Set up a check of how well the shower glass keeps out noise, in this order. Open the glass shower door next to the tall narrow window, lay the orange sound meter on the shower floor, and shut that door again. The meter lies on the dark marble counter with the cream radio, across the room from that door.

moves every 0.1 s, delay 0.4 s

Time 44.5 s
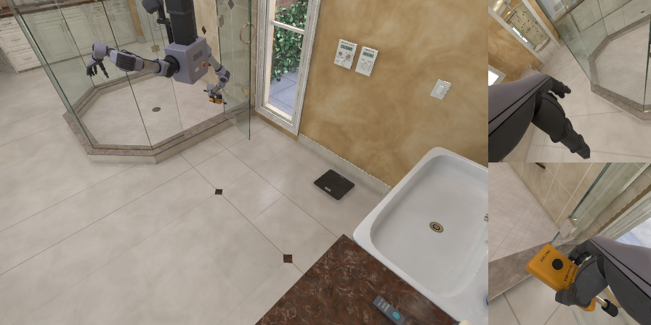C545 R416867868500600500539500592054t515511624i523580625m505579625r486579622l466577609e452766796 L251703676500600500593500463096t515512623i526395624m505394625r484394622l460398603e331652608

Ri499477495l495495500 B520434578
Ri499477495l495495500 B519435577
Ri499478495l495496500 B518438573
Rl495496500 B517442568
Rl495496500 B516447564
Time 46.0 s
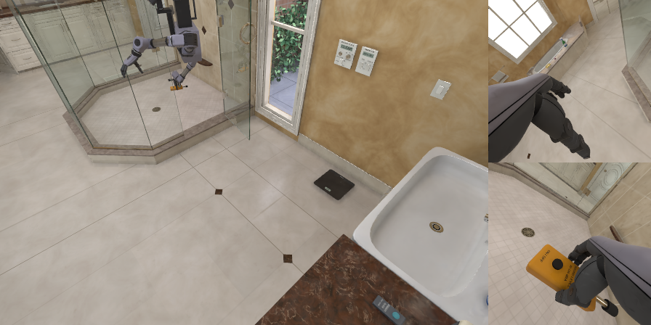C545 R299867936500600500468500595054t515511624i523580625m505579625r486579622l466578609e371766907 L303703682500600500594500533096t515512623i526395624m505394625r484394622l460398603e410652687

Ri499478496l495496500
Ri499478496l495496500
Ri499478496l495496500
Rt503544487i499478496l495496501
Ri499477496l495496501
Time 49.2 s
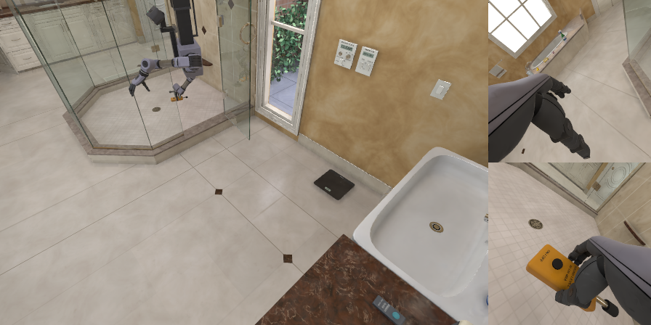C545 R295904936500600500466500594054t516511624i523580626m505579625r486578622l466577608e365802909 L305740682500600500593500536096t515512623i526395624m505394625r484394622l460398603e411689690

R500521500i499478496l494496500e500521500 L500521500e500521500
R500520500i499478496l494495500e500521500 L500521500e500521500
R500520500i499478495l494495500e500521501 L500521500e500521500
R500521501i499478495l493496500e500521500 L500522500e500522499
R500521501i499478496l493496500e500521500 L500521500e500522500
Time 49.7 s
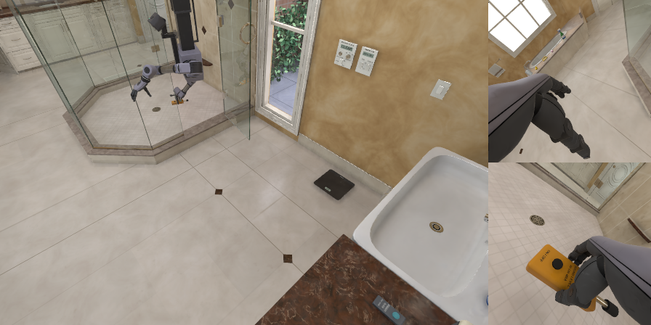C545 R295914936500600500466500594054t515511624i523580626m505579625r486578622l466577609e365813909 L305750682500600500593500536096t515512623i526395624m505394625r484394622l460398603e411700690

R499520500i499478496l493496500e500521501 L500520500e500520501
R500520500i499478496l493495501e500521501 L500520500e500520501
R500521500i499478496l493495501e500521500 L500522501e500522499
R500520500i499478496l493495500e500521500 L500522501e500521500
R500520500i499478496l493496500e500520501 L500521500e500520500
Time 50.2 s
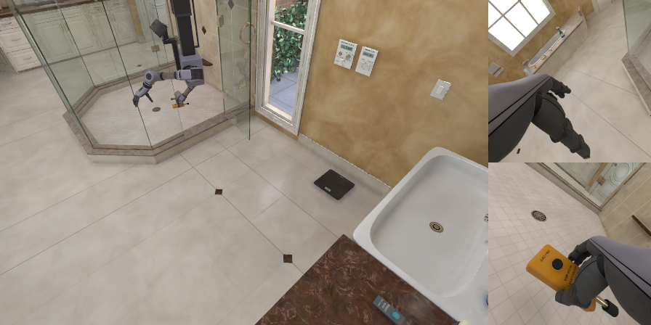C545 R295927936500600500466500594054t515511624i523579625m505579625r486578622l466577608e364824909 L305763682500600500593500536096t515512623i526395624m505394625r484394622l460398603e411712690

R500520500i499478496l493496500e500521500 L500521500e500521500
R500521500i499478496l493496500e500521500 L500521500e500521500
R500520500i499478496l493495500e500520501 L500520500e500520501
R500520500i499478496l493495500e500520500 L500520500e500520500
R500519501i499478496l493496500e500520501 L500520500e500520500
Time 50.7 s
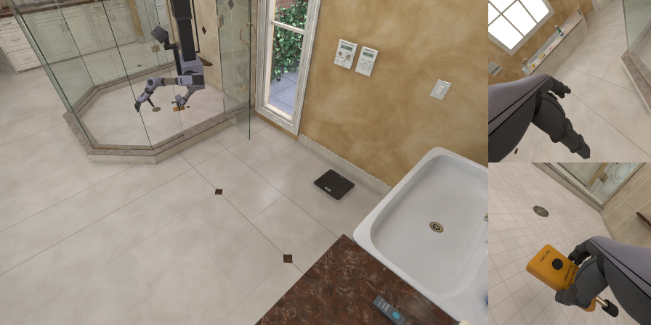C545 R295938936500600500466500594054t515511624i523580626m505579625r486578622l466577609e365836909 L305774682500600500593500536096t515512623i526395624m505394625r484394622l460398603e411723690

R499519500i499478496l493496500e500519501 L500519500e500519501
R500520500i499478496l493496500e500520500 L500520500e500520500
R500520500i499478496l493495501e500520500 L500521500e500521500
R500519500i499478496l493495501e500520501 L500521500e500520500
R500519500i499478496l493495500e500520501 L500520500e500519501
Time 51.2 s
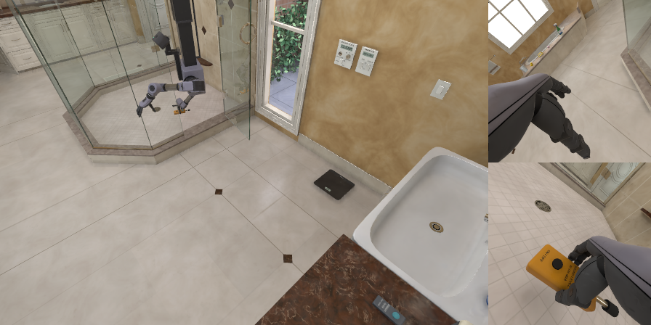C545 R295949936500600500466500594054t515511624i523580626m505579625r486578622l466577608e365847909 L305785682500600500593500536096t515512623i526395624m505394625r484394622l460398603e412734690

R500518501i499478496l493496500e501519502 L500518500e500516502
R500515501i499478496l493496500e502518504 L500516500e500513505
R499512500i499478496l493496500e502515504 L500513500e500510504
R500509500i499478496l493495500e501510501 L500509500e500507502
R500505500i499478496l493495500e500505500 L500505500e500504500
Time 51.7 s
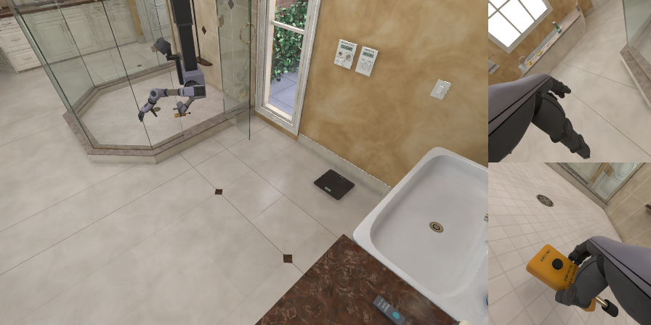C545 R295960936500600500466500594054t516511624i523580626m505579625r486578622l466577609e365858909 L305796682500600500593500536096t515512623i526395624m505394625r484394622l460398603e411745690

Ri499478496l493496500
Ri499478496l493496500
Ri499478496l493495500
Ri499478496l493495501
Ri499478496l493495501
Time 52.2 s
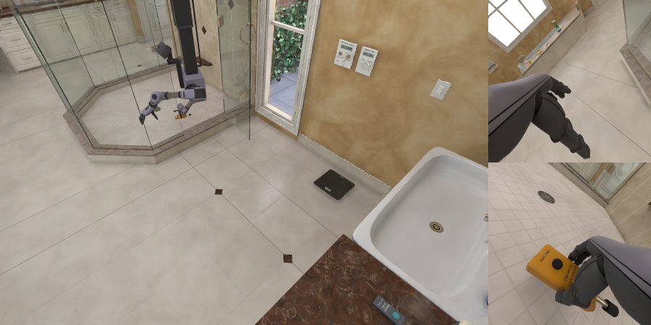C545 R295966936500600500466500594054t515511624i523580626m505579625r486578622l466577608e365865910 L305802682500600500593500536096t515512623i526395624m505394625r484394622l460398603e411750692

R499502501i499478496l493495500
R494511503500499500500i499478496l492496500
R489521505500498500500i499478496l492496500
R488527504500498500500i499478496l492496500 L499500500
R490528503500498500500i499478496l492495500
R494525502i499478496l492495500
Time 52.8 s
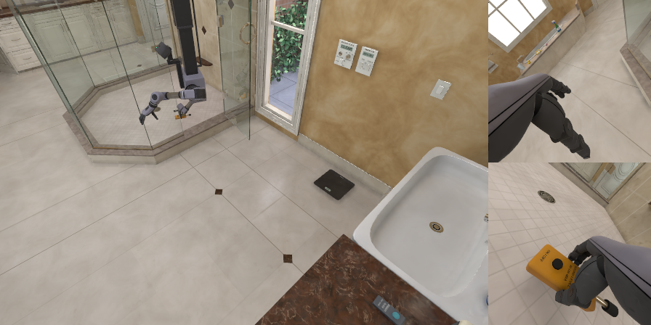C545 R295966936500600500466500594054t516511624i523580626m505579625r486578622l466577609e365865910 L305802682500600500593500536096t515512623i526395624m505394625r484394622l460398603e411750692

R498520502500499501500i499478496l492495500
R500515502i499478496l492495500
R500511501i499478496l492495501
R499509500i499478496l492495501
R499508500i499478496l492495500
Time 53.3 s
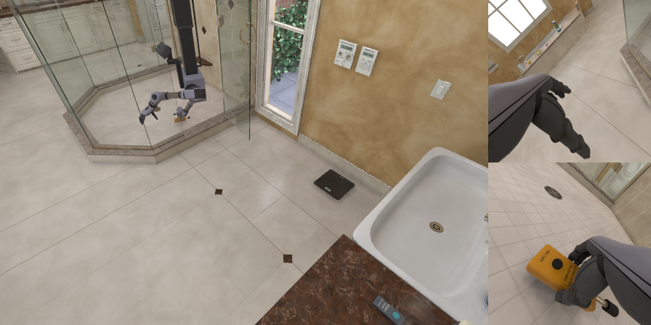C545 R290979938500600500463500593054t515511624i523580626m505579625r486578622l466577608e352871902 L305802682500600500593500536096t515512623i526395624m505394625r484394622l460398603e411750692

R500508500i499478496l492496500
R501507500i499478496l492496500
R500504500i499478496l492496500
Ri499478496l492495500
Ri499478496m500488497l492495500
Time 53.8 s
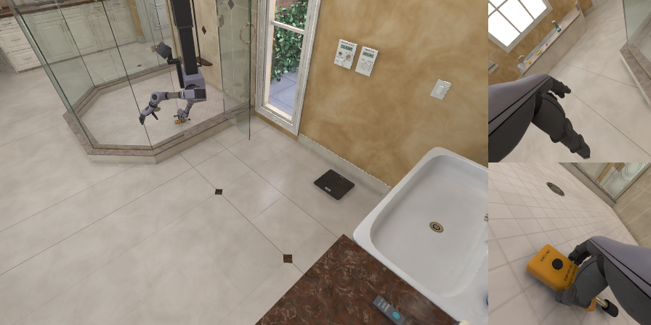C545 R289986938499600500462500593054t516511624i523580626m505579625r486578622l466577609e344874897 L305802682500600500593500536096t515512623i526395624m505394625r484394622l460398603e411750692

Ri499478496l492495500
Rt501532493i500484497m500491498r501495499l495497501
Rt500510500i500496500m500498500r500499500l498499500
R501500499t501500500i500501500m500501500r500501500l500501500
Rt501500500
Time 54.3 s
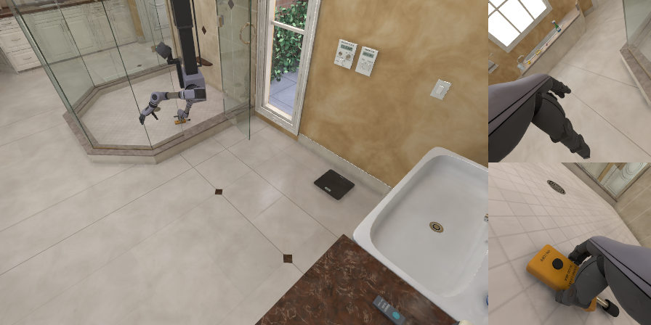C545 R289988938500600499462501593054t515511624i523579626m505579625r486578621l466577608e341874896 L305802682500600500593500536096t515512623i526395624m505394625r484394622l460398603e411750692

R501500499t500501500i500501500m500501500r500501500l500502500
Rt499500500i500501500m500501500r500502500
Rt499498500i500503500m500504500r500504500l499504500
Rt500494500i501507500m500508500r499507500l498508500
R500498500t500494500i501510500m500510500r499509500l498509501
R500490501t500494500i501511500m500511500r499510500l499507500
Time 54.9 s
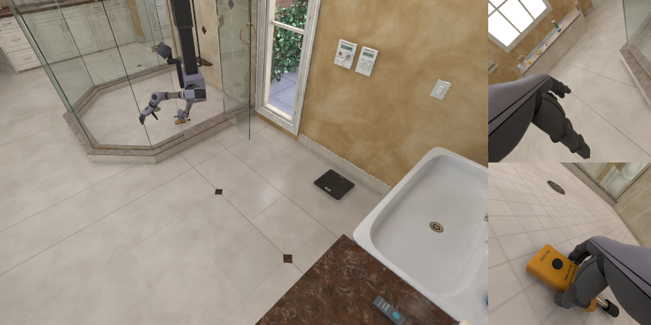C545 R290988938500600500462500593058t516508624i524581626m505581625r486580621l465578608e341874896 L305802682500600500593500536096t515512623i526395624m505394625r484394622l460398603e411750692

R500480501t500496500r499508500l499503500
R502470500t500498500i500502499m500503500r500504500l499503499
R503462499
R503454498i500499500m500499500
R504447497
R506444496
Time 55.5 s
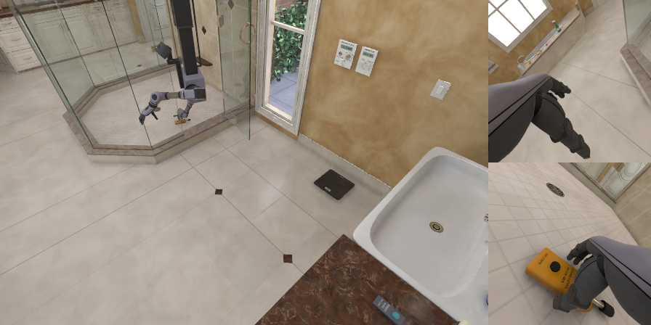C545 R289983938499600500462500593078t515500624i525594626m505594625r485592622l463588609e348873899 L305802682500600500593500536096t515512623i526395624m505394625r484394622l460398603e411750692

R507444495
R508447495
R508453495
R507460495
R506469496
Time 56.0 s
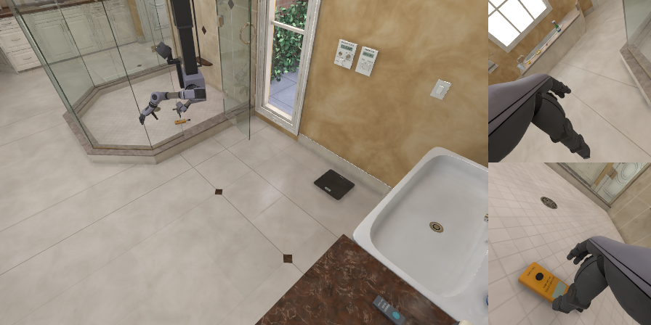C545 R292958937499600500462500593079t515500624i525594626m505594625r485594622l462593608e367860916 L305802682500600500593500536096t515512623i526395624m505394625r484394622l460398603e411750692

R503483498
hold
hold
hold
B500503498
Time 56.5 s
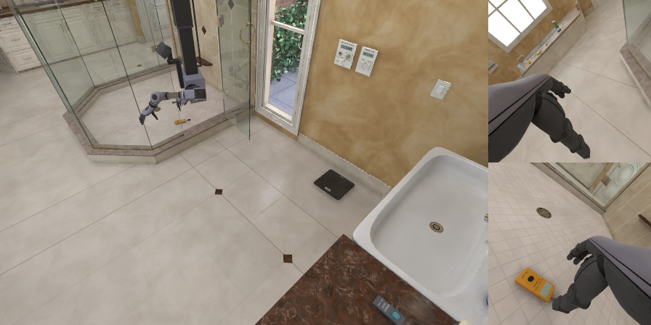C545 R296935934500600500462500593079t515500624i525594626m505594625r485594622l462593608e372842933 L305802682500600500593500536096t515512623i526395624m505394625r484394622l460398603e411750692

B499509492
R500500499 B498518484
B497527475
B497535468
B496543461
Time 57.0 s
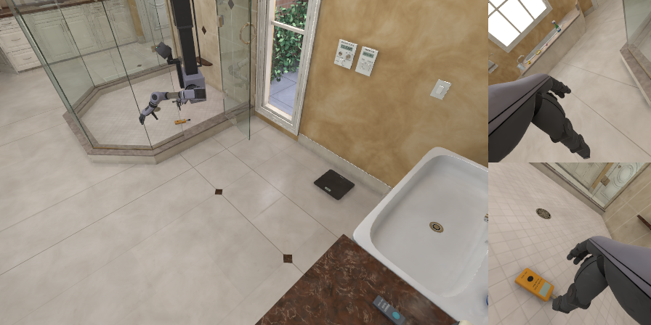C545 R296933934500600500462500593079t515500624i525593626m505594625r485594622l462593608e371840934 L305802682500600500593500536096t515512623i526395624m505394625r484394622l460398603e411750691

B496550455
B496556449
B496561444
B496565440
B496569437
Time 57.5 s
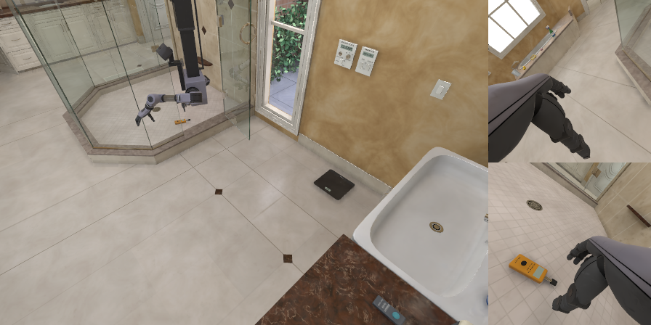C545 R315933927500600500472500596079t515500624i525594626m505594625r485594622l462593608e389840919 L299802676500600500597500526096t515512623i526395624m505394625r484394622l460398603e405750674

B496571436
B495570437
B495569437
B496568438
B496565440
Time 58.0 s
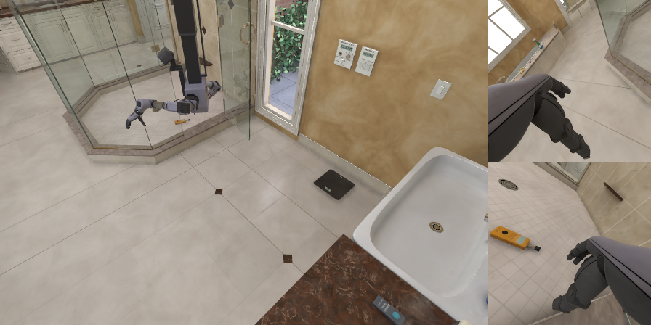C545 R352933906500600500493500600079t515500624i525594626m505594625r485594622l462593608e423840883 L283802664500600500600500505096t515512623i526395624m505394625r484394622l460398603e386750640

B496560445
B496556449
B497549455
B497543461
B497535468
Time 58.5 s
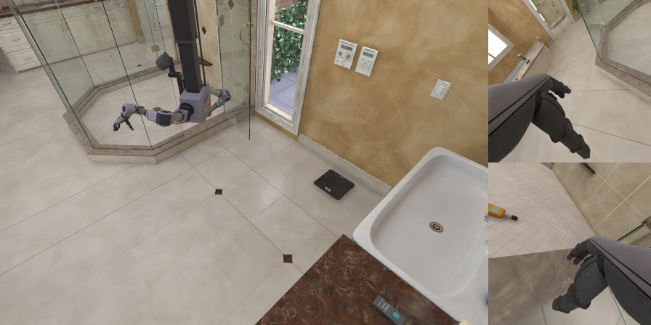C545 R384933877500600500514500599079t515500624i525593626m505594625r485594622l462593608e450840836 L265802655500600500599500484096t515512623i526395624m505394625r484394622l460398603e358750608

B497526476
B498517484
B499508492
B496504493
B486507482
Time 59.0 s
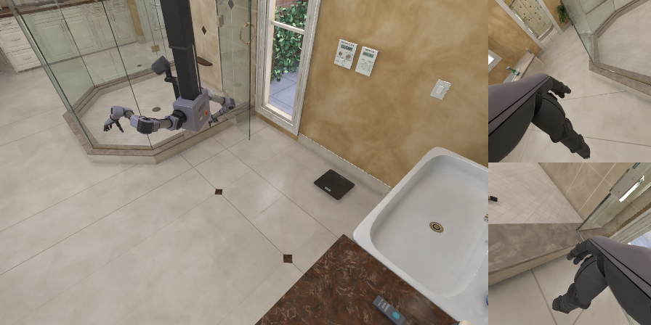C545 R405933848499600500532500595079t515500624i525593626m505594625r485594622l462593608e462840800 L248802651500600500594500466096t515512623i526395624m505394625r484394622l460398603e335750590

B473514466
B462521451
B454526441
B449530433
B448531431
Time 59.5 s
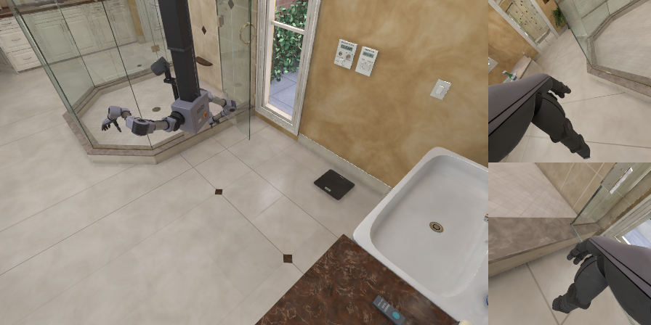C545 R411933843499600501537500593079t515500624i525593626m505594625r485594622l462593608e467840789 L244802654500600500592500461096t515512623i526395624m505394625r484394622l460398603e329750586

R497500501500500500500 B449530432
B452528437
B462522449
B471516461
B484509478
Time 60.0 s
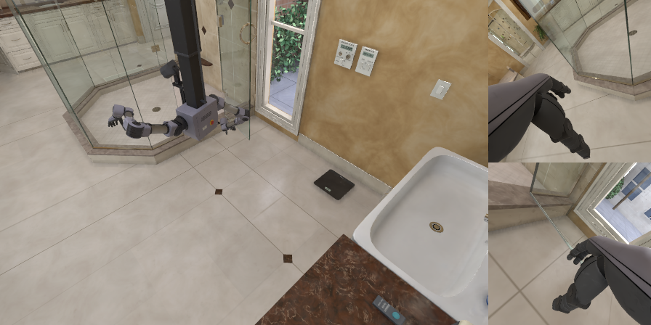C545 R459933810500600500556500583079t515500624i525593626m505594625r485594622l462593608e500840748 L254802662500600500582500442096t515512623i526395624m505394625r484394622l460398603e321750580

hold
hold
hold
hold
hold
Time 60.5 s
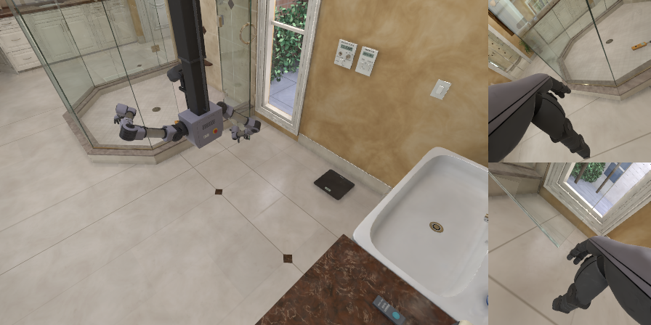C545 R489933777500600500570500572079t515500624i525593626m505594625r485594622l462593608e519840710 L262802668500600499570500429096t515512623i526395624m505394625r484394622l460398603e313750576

hold
hold
hold
R490486505505499495500t500504500i500498500m500497500r500497500l501498501
R481470509511499491500t500508500i499495500m500494500r501494500l501495502
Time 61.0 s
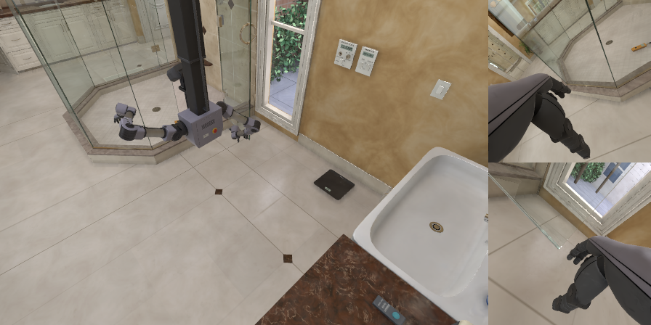C545 R488933779500600500570500572079t515500624i525593626m505594625r485594622l462593608e518840710 L261802669500600500570500429096t515512623i526395624m505394625r484394622l460398603e313750576

R472458512515500489500t500511500i499491500m500491500r501491500l502491501
R468450516517501489500t500506500i499490500m500489500r501490500l502490501
R468444519518502491500t500505500i500496500m500495500r500495500l501496500
R470441520518503493500t500504500i500496500m500496500r500496500l500498500
R472438521518504495500t500505500m500499500
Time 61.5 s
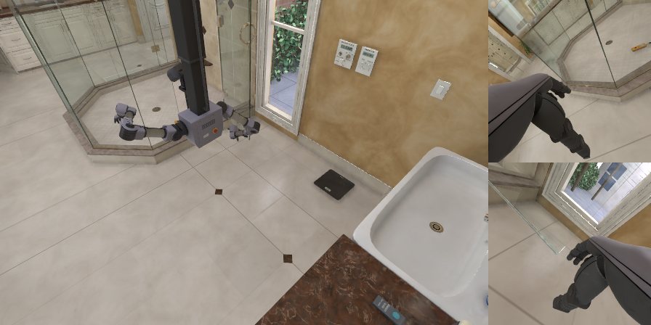C545 R485927781506600507569490572073t515503624i525592626m505591625r485591622l463591609e516843708 L262802669500600500570500429096t515512623i526395624m505394625r484394622l460398603e313750576

R473439519517505497500t501517498i499491499m500495499
R474439518516504498500t500501500i500498500m500499500
R474437518516504499500
R476436518516504501500
R478437517516503502500
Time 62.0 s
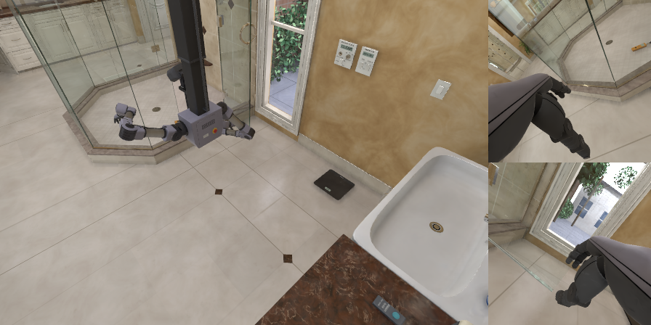C545 R470897791522590537568458561054t515512624i524582626m505582625r486581622l465582610e504857706 L261802669500600500570500429096t515512623i526395624m505394625r484394622l460398603e313750576

R480436516515502503500
R482435515515502504500
R484434515515502504500
R486434513514502504500
R488432511514502504500
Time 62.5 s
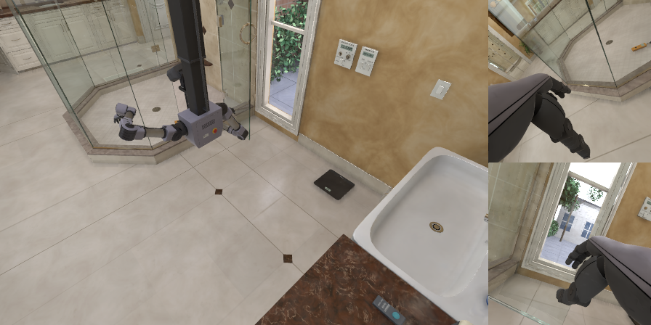C545 R457863802526576559571444542051t515514624i523580626m505580625r486581622l465581610e489867718 L261802669500600500570500429096t515512623i526395624m505394625r484394622l460398603e313750576

R491431509514503504500
R495431507513503504500
R499432504512503504500
R503431501512503504500
R507433499511504505500
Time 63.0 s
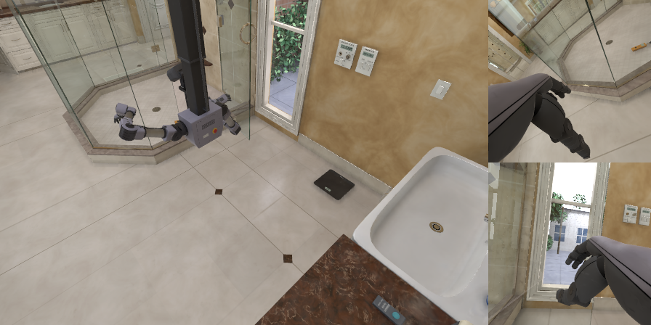C545 R449831809524563574576441526051t515514624i523580626m505580625r486581622l465581610e472868740 L261802669500600500570500429096t515512623i526395624m505394625r484394622l460398603e313750576

R511432496510505506500
R514434493509505506500
R519434490509504507500
R523436488508504507500
R528437485506504508500
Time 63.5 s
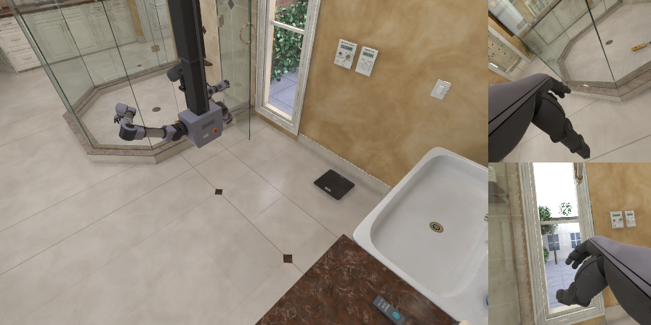C545 R449790811524545586583444506052t515514624i523580626m505580625r486581622l465581610e452855766 L261802669500600500570500429096t515512623i526395624m505394625r484394622l460398603e313750576

R531441484504504509500
R535441482504502510500
R539444481503500510500
R544447480503499511500
R547450480502497511500
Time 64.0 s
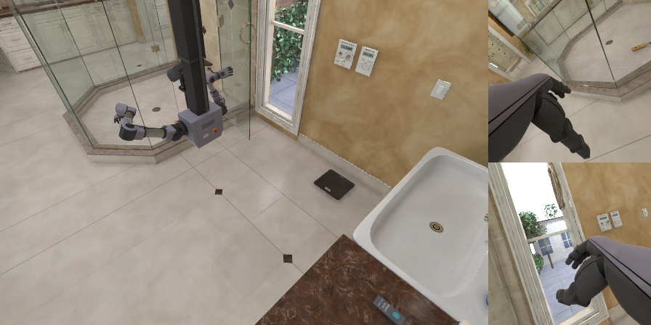C545 R458758807526537589589454493052t515514624i523580626m505580625r486581622l465581610e436825786 L261802669500600500570500429096t515512623i526395624m505394625r484394622l460398603e313750576

R550453482502494510500
R553454483503492509500
R555458487504490508500
R558459491505487507500
R560461499506484507500
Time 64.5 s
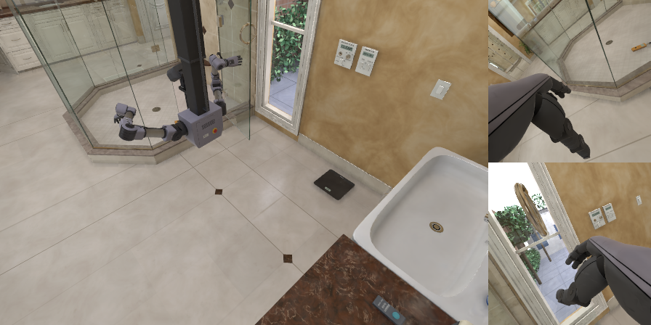C545 R481726796518538591596475492052t515514624i523580626m505580625r486581622l465581610e433783791 L261802669500600500570500429096t515512623i526395624m505394625r484394622l460398603e313750576

R561463508509481507500
R555467522512479507500
R548471533513476509500
R533479538513477509500
R521485538512480510500
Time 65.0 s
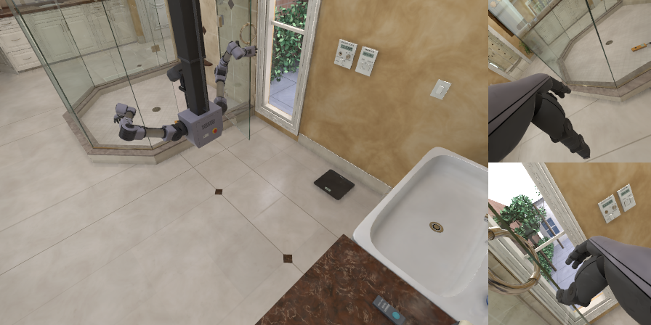C545 R510702790491533594599490513052t515514624i523580626m505580625r486581622l465581610e448746779 L261802669500600500570500429096t515512623i526395624m505394625r484394622l460398603e313751576

R509491532509485510500
R503495525507488508500
R501498514504494505500
hold
R500500501
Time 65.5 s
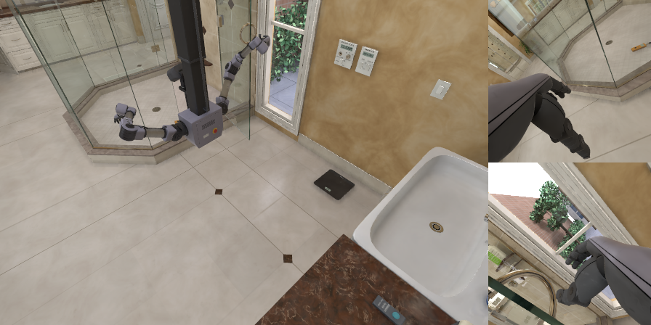C545 R530689803453512587588497548052t515514624i523580626m505580625r486581622l465581610e472735765 L262802669500600500570500429096t515512623i526395624m505394625r484394622l460398603e313750576

hold
hold
hold
R492500511t500503500i500496500m500497500r500497500l501498500
R483500523500500499500t500505500i500495500m500495500r500495500l501496500
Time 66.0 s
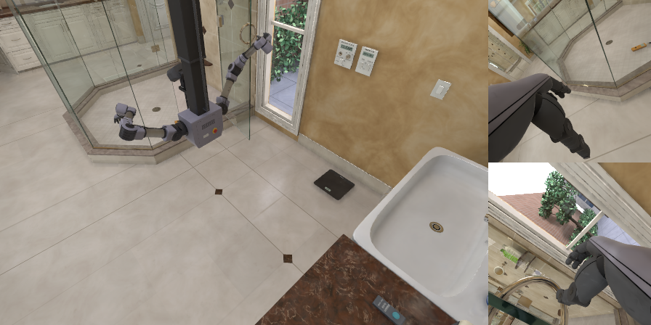C545 R532686812440500580580500560052t515514624i523580626m505580625r486581622l465581610e476736764 L261802669500600500570500429096t515512623i526395624m505394625r484394622l460398603e313750576

R478500529i500495500
R477500531t500504500i499494500m500495500r500495500l501496500
R479500528t500503500i499494500m500495500r500495500l501496500
R482500524t500503500i499494500m500495500r500495500l501496500
R487500517t500503500i499494500m500495500r500495500l501496500
